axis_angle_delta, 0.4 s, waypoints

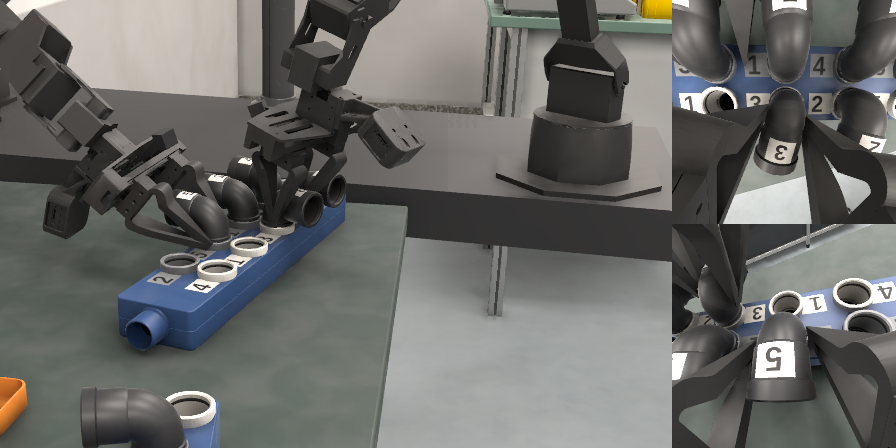R 468 105 47, 4 78 -63, 100 -5 0, 44. L 421 174 63, -10 -25 -96, -91 41 -1, 30. Camera 1301 392 377, -92 -18 -34, -20 98 2

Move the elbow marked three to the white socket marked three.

right rotation: 0.09 0.66 0.74 0.1; gripper: 4.3
left position: -0.3 0.1 0.0; rotation: -0.02 0.00 1.00 14.1; gripper: 2.0
